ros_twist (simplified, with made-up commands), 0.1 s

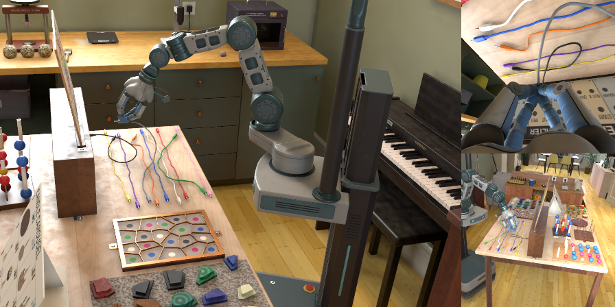R 671 -46 128, 47 12 -88, 43 84 34, 0, tips 0 -11 158, 12 0 159, 0 8 157, -9 0 157. Base. Camera 37 1670 925, 12 -88 -45, -98 -17 7

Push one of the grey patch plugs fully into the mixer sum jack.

twist: {linear: {x: 0.120, y: 0.164, z: -0.096}, angular: {x: 0.02, y: 0.00, z: 0.54}}
gripper: {position: 0.000}
thumb: {thumb_x: 0.000, thumb_y: 0.000, thumb_z: 0.000}
index: {index_x: 0.000, index_y: 0.000, index_z: 0.000}
middle: {middle_x: 0.000, middle_y: 0.000, middle_z: 0.000}
ring: {ring_x: 0.000, ring_y: 0.000, ring_z: 0.000}
cmd_vel: {linear: {x: 0.000, y: 0.000}, angular: {z: 0.00}}
